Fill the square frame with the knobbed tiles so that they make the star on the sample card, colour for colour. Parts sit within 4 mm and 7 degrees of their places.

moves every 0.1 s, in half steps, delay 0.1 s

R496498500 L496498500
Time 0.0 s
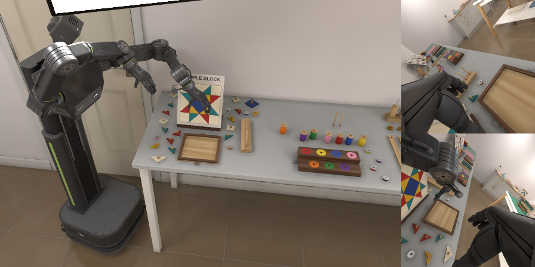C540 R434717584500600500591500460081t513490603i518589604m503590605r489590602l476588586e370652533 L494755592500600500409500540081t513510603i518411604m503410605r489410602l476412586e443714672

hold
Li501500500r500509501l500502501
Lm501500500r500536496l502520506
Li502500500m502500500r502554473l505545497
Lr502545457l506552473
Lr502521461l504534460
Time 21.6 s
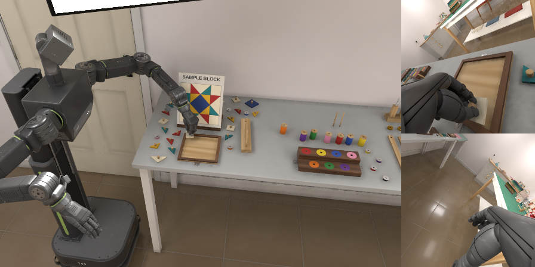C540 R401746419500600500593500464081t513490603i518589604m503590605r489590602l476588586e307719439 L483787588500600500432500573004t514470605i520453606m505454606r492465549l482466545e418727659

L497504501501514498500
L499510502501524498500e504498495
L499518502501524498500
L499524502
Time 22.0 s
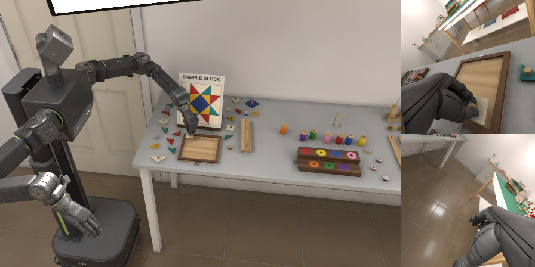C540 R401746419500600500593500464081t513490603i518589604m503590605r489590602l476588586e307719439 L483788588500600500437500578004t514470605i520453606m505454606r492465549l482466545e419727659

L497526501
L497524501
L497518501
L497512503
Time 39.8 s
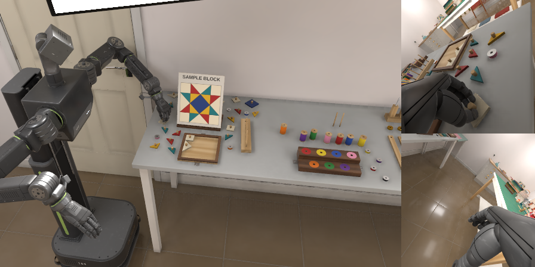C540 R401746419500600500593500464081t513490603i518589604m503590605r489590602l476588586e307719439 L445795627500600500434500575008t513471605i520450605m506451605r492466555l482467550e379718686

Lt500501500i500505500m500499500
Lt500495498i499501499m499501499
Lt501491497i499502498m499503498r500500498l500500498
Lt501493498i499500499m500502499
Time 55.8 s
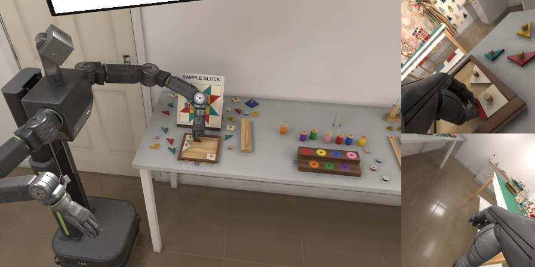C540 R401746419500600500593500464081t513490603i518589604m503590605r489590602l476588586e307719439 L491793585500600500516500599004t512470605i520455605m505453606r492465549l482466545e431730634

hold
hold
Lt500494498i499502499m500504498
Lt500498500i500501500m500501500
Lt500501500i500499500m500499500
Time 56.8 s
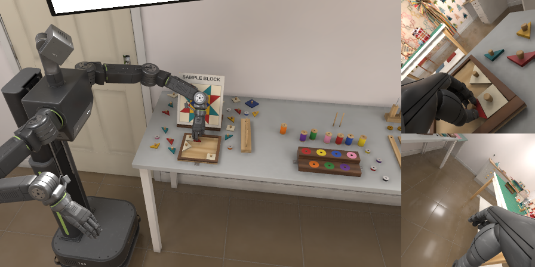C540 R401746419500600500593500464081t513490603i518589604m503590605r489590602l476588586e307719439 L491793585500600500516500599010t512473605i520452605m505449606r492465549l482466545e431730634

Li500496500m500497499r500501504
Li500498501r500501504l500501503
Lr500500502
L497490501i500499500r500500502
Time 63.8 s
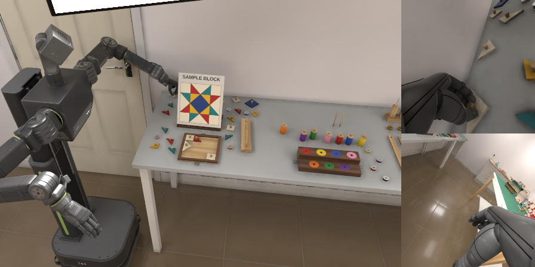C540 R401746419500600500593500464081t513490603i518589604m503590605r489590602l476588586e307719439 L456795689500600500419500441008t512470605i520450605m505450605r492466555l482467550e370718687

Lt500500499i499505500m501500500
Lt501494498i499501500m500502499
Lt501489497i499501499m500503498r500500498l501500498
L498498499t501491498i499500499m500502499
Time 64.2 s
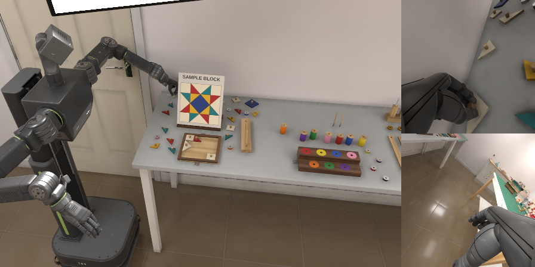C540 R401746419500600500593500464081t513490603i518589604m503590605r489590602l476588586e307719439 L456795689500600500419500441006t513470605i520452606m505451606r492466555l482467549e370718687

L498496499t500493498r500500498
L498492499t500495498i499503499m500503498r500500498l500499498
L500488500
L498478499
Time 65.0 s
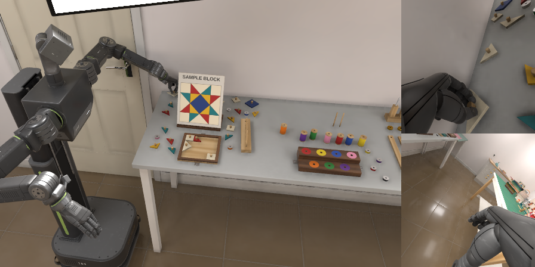C540 R401746419500600500593500464081t513490603i518589604m503590605r489590602l476588586e307719439 L456790689500600500419500442006t513469605i520451605m505451605r492466552l482466546e367718688

L484440427500516500500
L477450401500520500500t500493498r500499499l500500499e478506500
L472460379500526500500m500504499r500499498e485506500
L470470368500528500500t500492498i500504499e498506499
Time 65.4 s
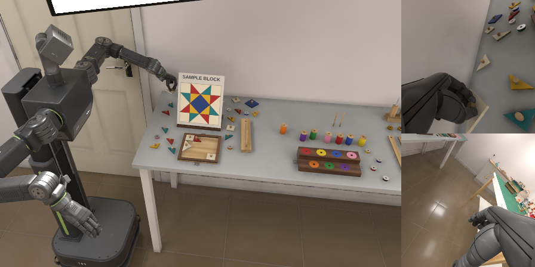C540 R401746419500600500593500464081t513490603i518589604m503590605r489590602l476588586e307719439 L453781677500600500414500449005t512469605i520451605m505451605r492465551l482466546e363719688

L471476362500530500500l500499499
L474480359500528500500r500500499
L477484358499528502500i499503499
L482486355497528501500
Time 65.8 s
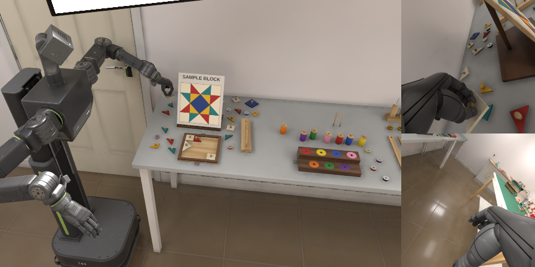C540 R401746419500600500593500464081t513490603i518589604m503590605r489590602l476588586e307719439 L449776655501600501407501462005t512468605i521451605m506451606r492465550l482465545e366718688

L488488356497526501500
L499492356497524501500
L515494358499520502500e635480463
Re500498500 L535498363500516500500e651474445
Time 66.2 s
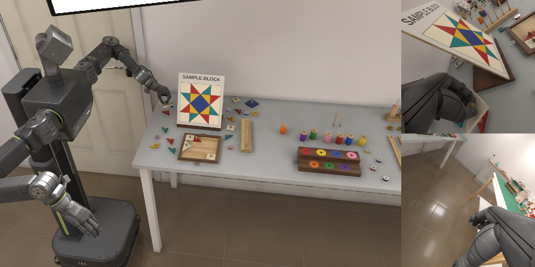C540 R401746419500600500593500464081t513490603i518589604m503590605r489590602l476588586e307719439 L448775632500600501403501476005t512468605i520451605m506451606r492465549l482465545e382716685

L556502369e655472430
L575504381498502499500e650476413
L591508394498496499500e637480404
L603510407498492499500
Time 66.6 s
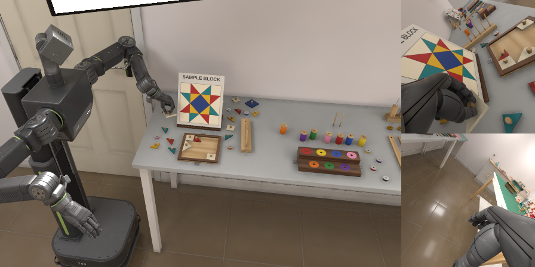C540 R401746419500600500593500464081t513490603i518589604m503590605r489590602l476588586e307719439 L457775611500600501402500481005t512468605i520451605m506451606r492465549l482465545e407712672

L613514420498488499500
L619516427498484499500e596490387
L624520435499480497500e583488387
L622522441499480497500
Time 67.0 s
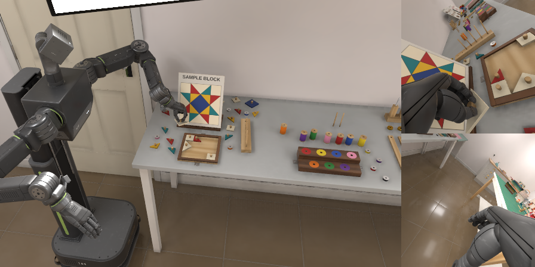C540 R401746419500600500593500464081t513490603i518589604m503590605r489590602l476588586e307719439 L475778597499600500404499474005t512468605i520451605m506451606r492465549l482465545e423710654

L614522450499480497500
L598522459499484497500
L576526470499488497500
L552526482499492497500
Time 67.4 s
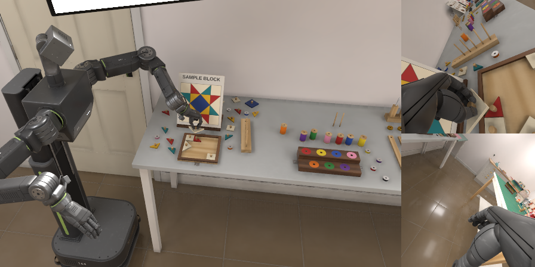C540 R401746419500600500593500464081t513490603i518589604m503590605r489590602l476588586e307720439 L493782589499600500407499464005t512468605i520451605m506451606r492465549l482465545e432713639

L532524491499494497500
L518518498
L506512500501498498500
Lt501493498m499505498
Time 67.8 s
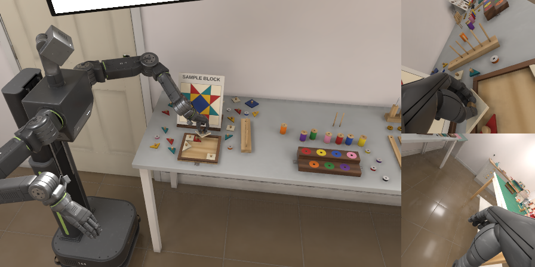C540 R401746419500600500593500464081t513490603i518589604m503590605r489590602l476588586e307720439 L499786586500600500408500461005t512468605i520451605m506451606r492465549l482465545e433716634

L499500504
hold
Lt501494498m500503498
Lt500495499i500502499
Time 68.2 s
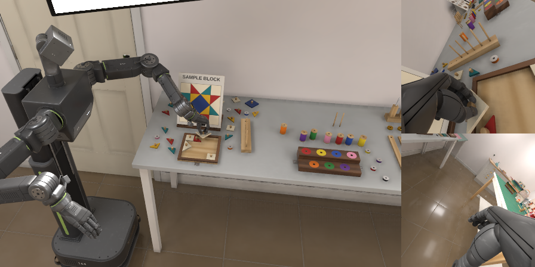C540 R401746419500600500593500464081t513490603i518589604m503590605r489590602l476588586e307720439 L499786586500600500408500461005t513468605i520451605m505451605r492465549l482465545e433716634

Lm500502499r500500501l501501501
L499498504
Lt500495498
hold
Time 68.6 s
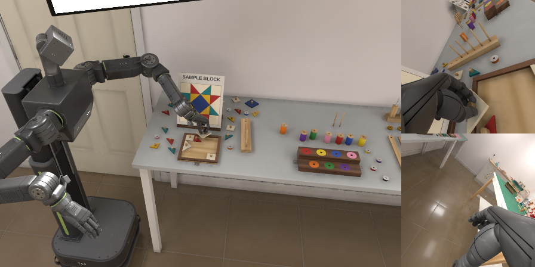C540 R401746419500600500593500464081t513490603i518589604m503590605r489590602l476588586e307720439 L499786587500600500408500461005t513468605i521451605m505451605r492465550l482466545e433716634

L499500504
hold
hold
L497506503498502499500
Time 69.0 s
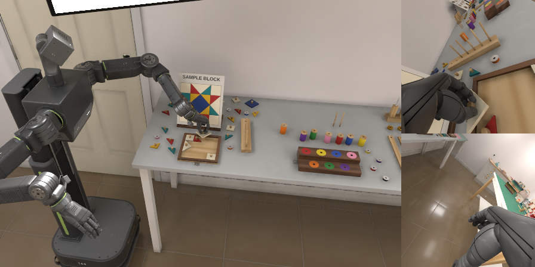C540 R401746419500600500593500464081t513490603i518589604m503590605r489590602l476588586e307720439 L499786587500600500408500461005t513468605i521451605m505451605r492465550l482466546e433716634

L497514503498504499500
L497524503
L497528503500504500500e503512493
Re500494500 L497528503e504510491
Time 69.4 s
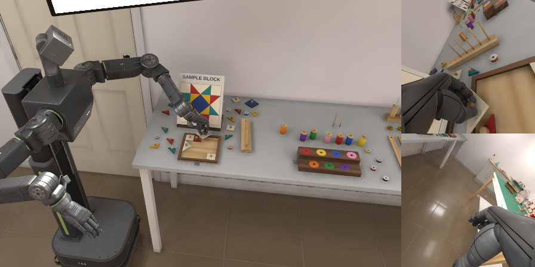C540 R401746419500600500593500464081t513490603i518589604m503590605r489590602l476588586e307720439 L499789587500600500407500462005t513468605i521451605m505451605r492465550l482466546e433718634

L499522502
L499516504
L497512503
L493508506
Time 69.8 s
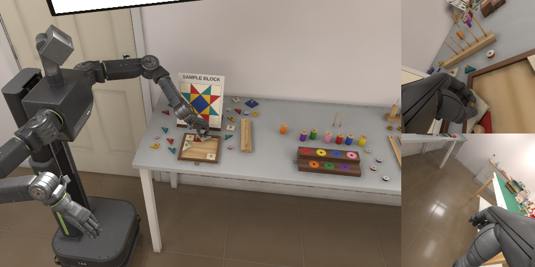C540 R401746419500600500593500464081t513490603i518589604m503590605r489590602l476588586e307719439 L499792587500600500407500463005t513468605i521451605m505451605r492465550l482466546e433719634

L491506507
L491504507
L491502505
hold
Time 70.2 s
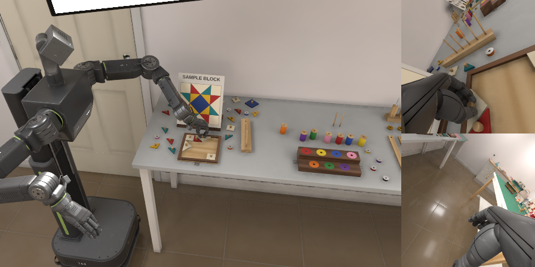C540 R401746419500600500593500464081t513490603i518589604m503590605r489590602l476588586e307719439 L498793588500600500407500463005t513468605i521451605m505451605r492465550l482466546e433719635

hold
L497500503
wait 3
Lt500497499
Lt500499500i500501500m500501500
Lt500501500i500499500m500499500
Lt500501500i500498500m500498500
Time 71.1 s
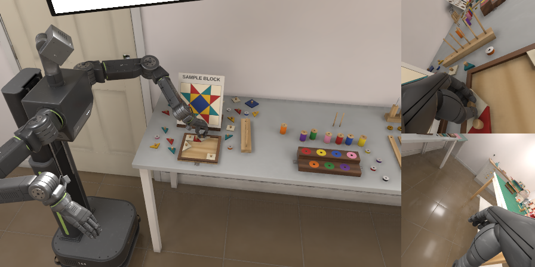C540 R401746419500600500593500464081t513490603i518589604m503590605r489590602l476588586e307719439 L498794588500600500407500463008t513469605i521449605m505449605r492465550l482466546e433719635

Lt500502500i500498500m500498500
Lt500503500i500497500m500497500
Lt500505500i500496500m500496500
Lt500506500i500498500m500498500
Lt500506500m500499500
hold
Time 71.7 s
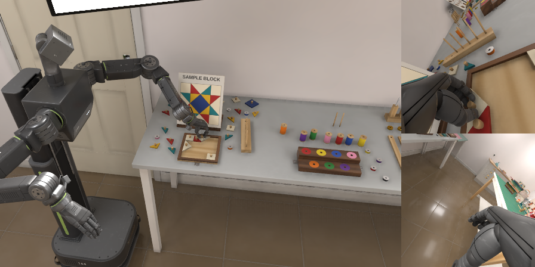C540 R401746419500600500593500464081t513490603i518589604m503590605r489590602l476588586e307719439 L498794588500600500407500463015t513473604i521446605m505446605r492465550l482466546e433719635

L497498501
L497490501
L497480501
L497462501
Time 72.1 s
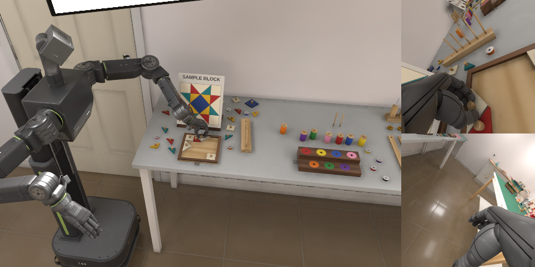C540 R401746419500600500593500464081t513490603i518589604m503590605r489590602l476588586e307719439 L498793588500600500407500463017t513476604i521446605m505446605r492465550l482466546e433718635

L494450500500504500500r500500501l500500501
L480444492500510500500t500499500i499500500r500501502l500501503
L460450482500520500500r500502503l500501503
L438460471500532500500l500501503e489468528
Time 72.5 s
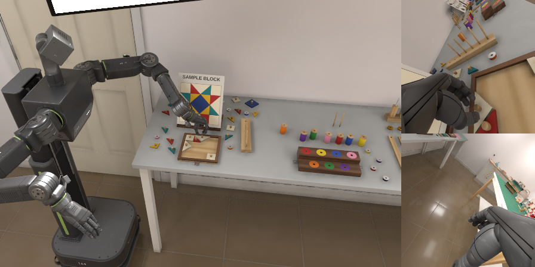C540 R401746419500600500593500464081t513490603i518589604m503590605r489590602l476588586e307719439 L496786587500600500406500466018t513476604i520446605m505446605r492466552l482467547e432714638

L422472463500542500500r500500502
L414482457500546500500
L408490455499550502500r500500501
L407496453499550502500r500500501
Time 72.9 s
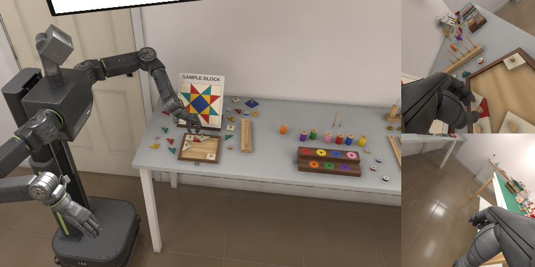C540 R401746419500600500593500464081t513490603i518589604m503590605r489590602l476588586e307719439 L484781581501600500401501487017t513475604i520446605m505446605r492466554l482468549e430711643

L407500453499550502500e491496518
L409506453499550502500e494498509
L412510457499546502500e497496507
Re503500499 L426516464499540502500
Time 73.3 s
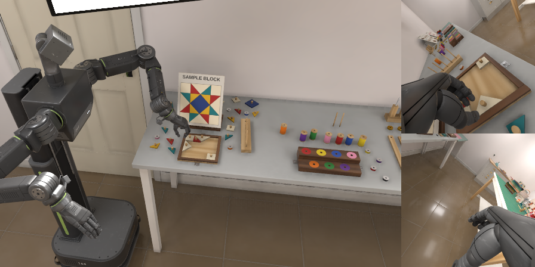C540 R401746419500600500593500464081t513490603i518589604m503590605r489590602l476588586e307720439 L470781573501600500401501515017t513475604i520446605m505446605r492467555l482468550e428710646

L442522473499530502500
L464528483499520502500
L480524492
hold
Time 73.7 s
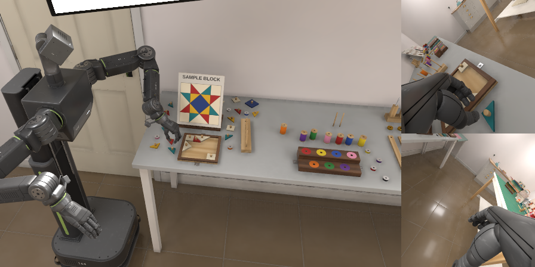C540 R401746419500600500593500464081t513490603i518589604m503590605r489590602l476588586e307719439 L461785568500600500405500531017t513475604i520446605m505446605r492467555l482468550e428713646

L496508500
hold
hold
hold
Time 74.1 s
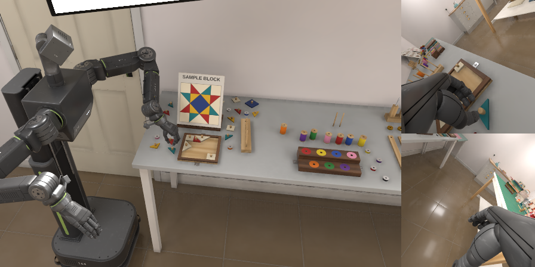C540 R401746419500600500593500464081t513490603i518589604m503590605r489590602l476588586e307719439 L460786568500600500405500532017t513475604i520446605m505446605r492467555l482468550e429713646

L499510502
L501522503
L501536503e504520489
L501544503e505524487
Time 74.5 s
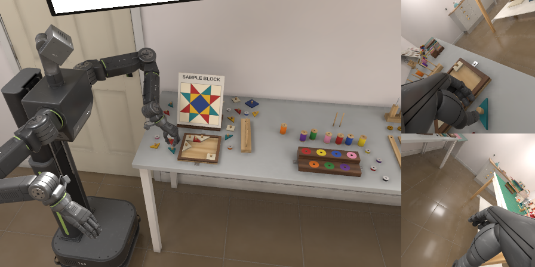C540 R401746419500600500593500464081t513490603i518589604m503590605r489590602l476588586e307719439 L461789568500600500405500532017t513475604i520446605m505446605r492466555l482468550e429715645

L499540502e504522491
L499532502499500497500e503518493
L497518501
hold
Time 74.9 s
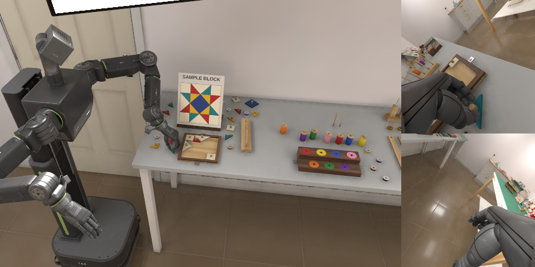C540 R401746419500600500593500464081t513490603i518589604m503590605r489590602l476588586e307720439 L461795568500600500405500532017t513475604i520446605m505446605r492466555l482468550e429718644

hold
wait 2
Lt500496500i500505500m500505500
hold
Lt500496500i500505500m500505500
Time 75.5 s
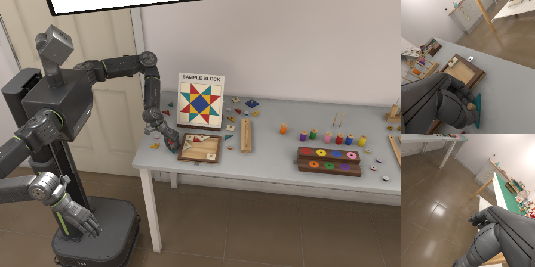C540 R401746419500600500593500464081t513490603i518589604m503590605r489590602l476588586e307720439 L461796568501600500405501532013t513474604i520448606m505448606r492466555l482468550e429718644

Lt500496500i500506500m500505500
Lt500496500i500505500m500505500
Lt499501500i500506500m500501500
Lt500496499i499502499m500502499
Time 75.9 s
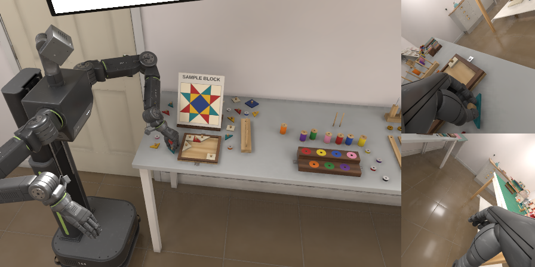C540 R401746419500600500593500464081t513490603i518589604m503590605r489590602l476588586e307720439 L461795568501600500405501532006t513472605i520454606m505453606r492466555l482468550e429718644

Lt500492497i499503498m500504497r500499498l500499499
L499498504i499501499m500503498r500500497l501500498
L499496504t501494498i500501499
L499492502t500496499r500500498l500500498
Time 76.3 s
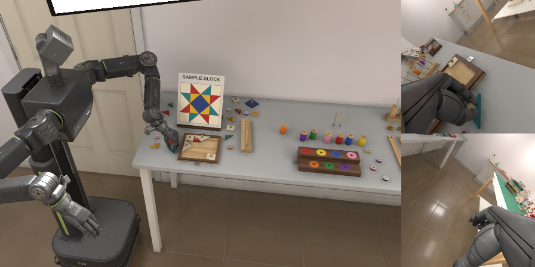C540 R401746419500600500593500464081t513490603i518589604m503590605r489590602l476588586e307720439 L461795568501600500405501532005t513470604i520454606m505452605r492466553l482467548e429718644

L497488501i499503499
L497482501
L497474501
L501460503t500495499r499499499l500499499
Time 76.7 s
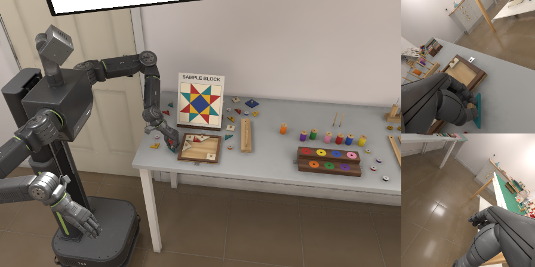C540 R401746419500600500593500464081t513490603i518589604m503590605r489590602l476588586e307720439 L461793568501600500405501532005t513471604i520454606m505453605r492466551l482467547e429717644

L505444504i500502499
L515438510
L528444517
L548458525e492464514
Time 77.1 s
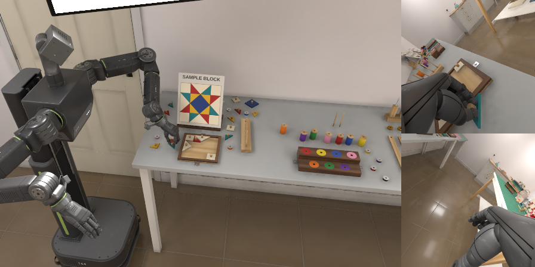C540 R401746419500600500593500464081t513490603i518589604m503590605r489590602l476588586e307720439 L462785569501600500405501532005t513471605i520454605m505453605r491465551l482466546e428712647

Re498498499 L568472535501500503500e494474510
L583486541e495482507
L588496545t500494498r500500499e496492505
L579506540t500493498i499503499l501500499
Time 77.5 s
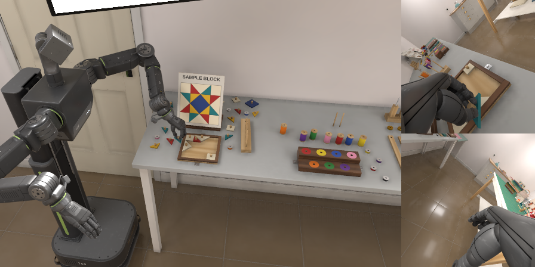C540 R401746419500600500593500464081t513490603i518589604m503590605r489590602l476588586e307719439 L473781574499600500405499532005t513471605i520454605m505453605r491465551l482466546e427709648

L560516532501498498500
L539524522m500504499r500499499
L520524514
L508520507
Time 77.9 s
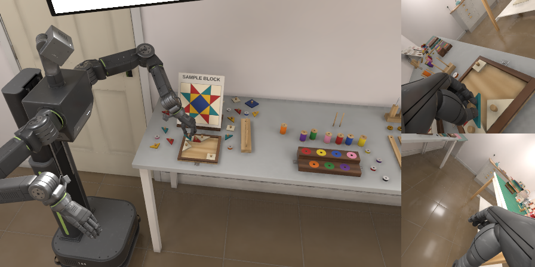C540 R401746419500600500593500464081t513490603i518589604m503590605r489590602l476588586e307720439 L483784578499600500405499531005t513470604i520454605m505452606r491465549l482466545e428710647

hold
hold
hold
hold
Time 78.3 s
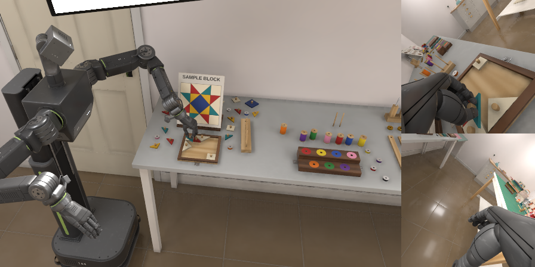C540 R401746419500600500593500464081t513490603i518589604m503590605r489590602l476588586e307720439 L484786579500600501405500531005t513470604i520454605m505452606r491465549l482466545e428711647

L500506500498508499500
L500514500499514497500
L500522500499514497500
L497528501
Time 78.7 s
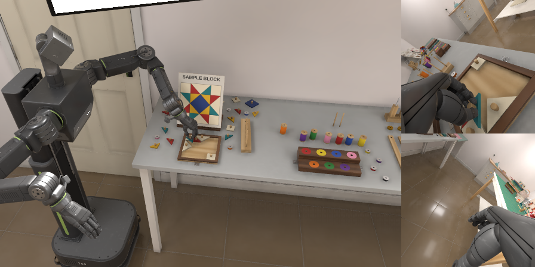C540 R401746419500600500593500464081t513490603i518589604m503590605r489590602l476588586e307720439 L484788578501600500407500536005t513470604i520454605m505452606r491465549l482466545e428712647

L497528501
L497524501
L499518502
L497512503
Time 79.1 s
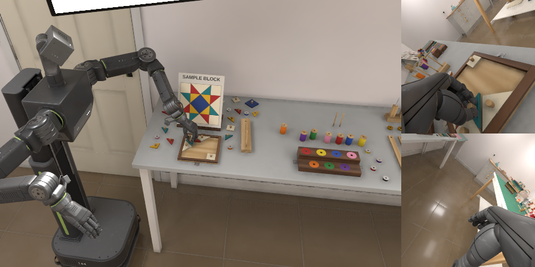C540 R401746419500600500593500464081t513490603i518589604m503590605r489590602l476588586e307720439 L484792578501600500407501538005t513470604i520454605m505452606r491465549l482466545e428715647

L496506505
L493504506
L493502506
L493502506
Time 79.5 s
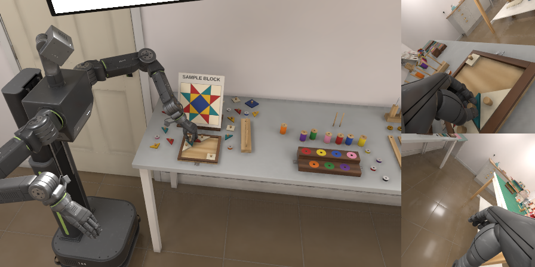C540 R401746419500600500593500464081t513490603i518589604m503590605r489590602l476588586e307720439 L483793579501600500407501538005t513470604i520454605m505452606r491465549l482466545e428716647

hold
hold
hold
Lt500495498i499502499m500503498
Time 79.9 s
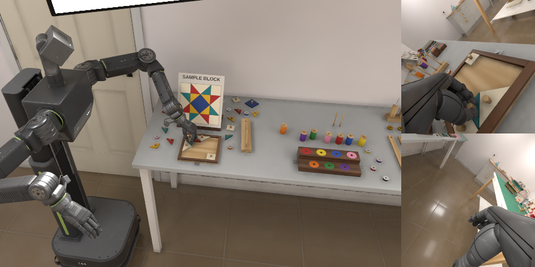C540 R401746419500600500593500464081t513490603i518589604m503590605r489590602l476588586e307720439 L483793579501600500407501538005t513470604i520454605m505452606r491465549l482466545e428716647

L499500502t500498500i500501500m500501500
Lt500501500i500499500m500499500
Lt500501500i500499500m500498500
Lt500502500i500498500m500498500
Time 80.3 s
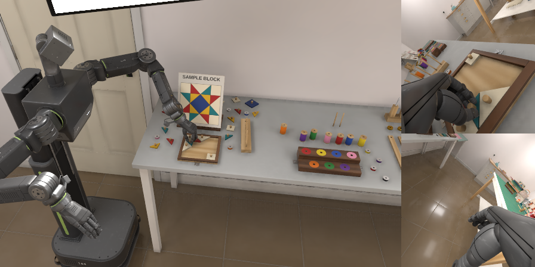C540 R401746419500600500593500464081t513490603i518589604m503590605r489590602l476588586e307720439 L483793579501600500407501538007t513472605i520453606m505451606r491465549l482466545e428716647

Lt500502500i500497500m500497500
Lt500505500i500494500m500494500r500500501l500500501
Lt500503500m500495500r500502503l500501502
Lm500497500r500501504l500502502
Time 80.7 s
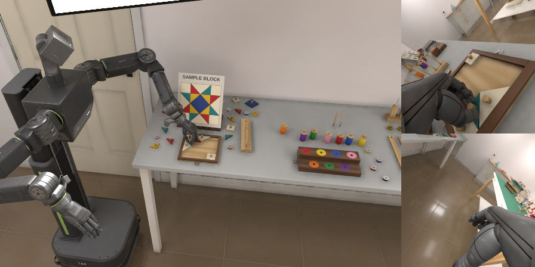C540 R401746419500600500593500464081t513490603i518589604m503590605r489590602l476588586e307720439 L483794579501600500407501538016t513475605i520448605m505446606r491465550l482466546e428716647

Lr500501504l500501502
L497498501m500501499r500500503l501501502
L497490501
L497478501
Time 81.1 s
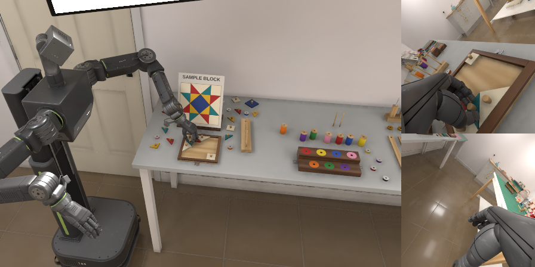C540 R401746419500600500593500464081t513490603i518589604m503590605r489590602l476588586e307720439 L483793579501600500407501538017t513476605i520446606m505446605r492466554l482468548e428716647

L497460503r500500501l500500501e499474504
Re500498500 L492446503500504500500e494464510
L478444506499514502500e484458524
Re503504499 L461452511499526502500l500499501e479468532
